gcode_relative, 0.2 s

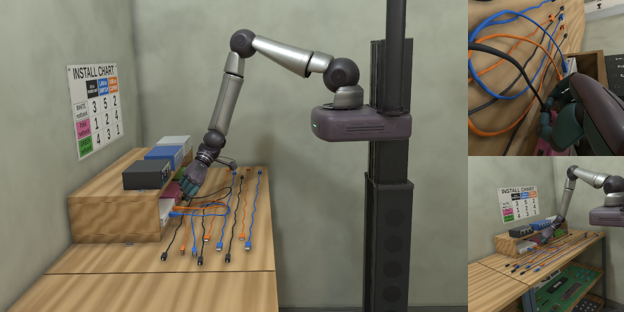R 589 56 35, 57 4 -82, -6 100 1, 2, tips 18 34 106, 19 57 108, 7 45 63, -10 43 56, -22 42 51. Base. Camera 341 1432 496, 5 -97 -22, -100 -4 -5

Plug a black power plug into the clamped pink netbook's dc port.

G91 G1 X3.9 Y-0.3 Z-0.4 A0.0 B0.0 C0.0 S0.2
